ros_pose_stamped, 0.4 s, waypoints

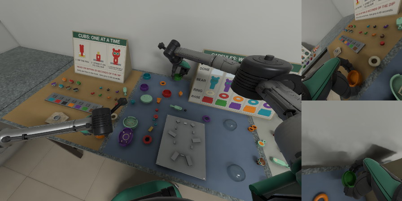R 657 -335 61, 1 0 -100, 34 -94 0, 49, tips 15 13 124, 23 77 125, 6 77 125, -10 40 61, -21 40 55. L 407 126 19, 0 1 -100, -71 -70 -1, 48, tips 15 -14 124, 24 -77 125, 6 -78 125, -10 -40 60, -21 -39 55. Base. Head -14 42. Camera 135 -20 492, 63 -18 -76, -24 -97 3
right_pose: {position: {x: 0.6573, y: -0.3351, z: 0.0608}, orientation: {x: -0.985, y: -0.171, z: -0.003, w: 0.000}}
right_gripper: {position: 0.0487}
right_thumb: {thumb_x: 0.0152, thumb_y: 0.0135, thumb_z: 0.1241}
right_index: {index_x: 0.0234, index_y: 0.0771, index_z: 0.1254}
right_middle: {middle_x: 0.0065, middle_y: 0.0772, middle_z: 0.1250}
right_ring: {ring_x: -0.0096, ring_y: 0.0397, ring_z: 0.0611}
right_little: {little_x: -0.0212, little_y: 0.0397, little_z: 0.0553}
left_pose: {position: {x: 0.4069, y: 0.1259, z: 0.0190}, orientation: {x: -0.923, y: 0.385, z: 0.003, w: 0.005}}
left_gripper: {position: 0.0484}
left_thumb: {thumb_x: 0.0150, thumb_y: -0.0140, thumb_z: 0.1241}
left_index: {index_x: 0.0236, index_y: -0.0772, index_z: 0.1253}
left_middle: {middle_x: 0.0061, middle_y: -0.0776, middle_z: 0.1252}
left_ring: {ring_x: -0.0096, ring_y: -0.0403, ring_z: 0.0599}
left_little: {little_x: -0.0213, little_y: -0.0395, little_z: 0.0546}
base: {forward: 0.0000, left: 0.0000, turn_left: 0.000}
head: {pan: -0.245, tilt: 0.734}

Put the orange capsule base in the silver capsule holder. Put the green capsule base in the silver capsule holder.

right_pose: {position: {x: 0.6181, y: -0.3081, z: 0.0935}, orientation: {x: -0.961, y: -0.277, z: -0.001, w: 0.001}}
right_gripper: {position: 0.0340}
right_thumb: {thumb_x: 0.0153, thumb_y: 0.0206, thumb_z: 0.1235}
right_index: {index_x: 0.0229, index_y: 0.0740, index_z: 0.1251}
right_middle: {middle_x: 0.0065, middle_y: 0.0738, middle_z: 0.1241}
right_ring: {ring_x: -0.0106, ring_y: 0.0415, ring_z: 0.0584}
right_little: {little_x: -0.0213, little_y: 0.0407, little_z: 0.0531}
left_pose: {position: {x: 0.4067, y: 0.1259, z: 0.0191}, orientation: {x: -0.923, y: 0.385, z: 0.003, w: 0.005}}
left_gripper: {position: 0.0345}
left_thumb: {thumb_x: 0.0160, thumb_y: -0.0211, thumb_z: 0.1241}
left_index: {index_x: 0.0229, index_y: -0.0736, index_z: 0.1244}
left_middle: {middle_x: 0.0061, middle_y: -0.0741, middle_z: 0.1245}
left_ring: {ring_x: -0.0097, ring_y: -0.0404, ring_z: 0.0593}
left_little: {little_x: -0.0212, little_y: -0.0405, little_z: 0.0530}
base: {forward: 0.0002, left: 0.0005, turn_left: 0.001}
